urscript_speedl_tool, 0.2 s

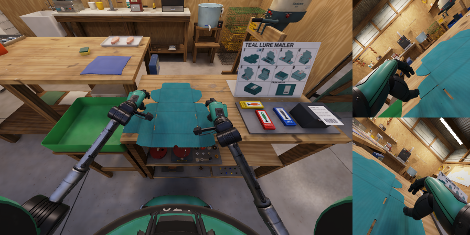R 164 439 405, 1 79 62, 0 -62 79, 44, tips 15 18 124, 24 77 125, 6 77 125, -10 40 66, -21 39 60. L -165 438 468, 4 84 54, -18 54 -82, 42, tips 15 -18 125, 24 -76 126, 6 -76 126, -10 -40 66, -21 -39 60. Base. Head 0 46. Camera 495, 0 77 64, 100 0 0

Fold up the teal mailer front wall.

speedl(in_tool([0.106, -0.149, -0.111, -0.04, 0.02, -0.02]), a=5) # right
rq_move(105) # right
set_thumb([0.000, -0.007, 0.000]) # right
set_index([0.000, 0.008, 0.000]) # right
set_middle([0.000, 0.008, 0.000]) # right
set_ring([0.000, 0.000, 0.000]) # right
set_little([0.000, 0.000, 0.000]) # right
speedl(in_tool([0.094, -0.022, 0.022, -0.27, 0.21, 0.60]), a=5) # left
rq_move(59) # left
set_thumb([0.000, 0.057, 0.001]) # left
set_index([0.000, -0.057, 0.001]) # left
set_middle([0.000, -0.056, 0.001]) # left
set_ring([0.000, 0.000, 0.000]) # left
set_little([0.000, 0.000, 0.000]) # left
set_base([0.000, 0.000, 0.00])
set_head([0.00, 0.00])
